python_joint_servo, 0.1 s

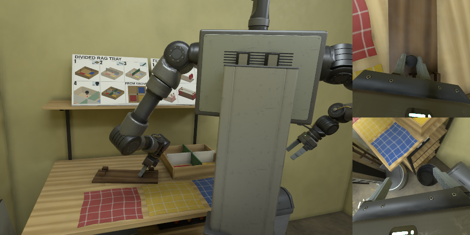R joints 53 60 -82 105 -45 9 38, 425 -256 207, 2 65 -76, 100 -3 0, 110. L joints -13 32 -15 97 8 -87 107, 306 497 36, -4 50 -87, 100 8 0, 27. Torso joints 933. Base. Camera -790 65 614, 95 22 -22, 23 -97 4
right.servo_j([0.932, 1.052, -1.426, 1.836, -0.787, 0.150, 0.663])
right.gripper.move(0.110)
left.servo_j([-0.227, 0.565, -0.264, 1.691, 0.141, -1.526, 1.876])
left.gripper.move(0.027)
torso.move(0.933)
base.move(0.000, 0.000, 0.000)

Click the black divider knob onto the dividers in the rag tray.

left.servo_j([-0.228, 0.566, -0.262, 1.696, 0.141, -1.530, 1.875])
left.gripper.move(0.000)
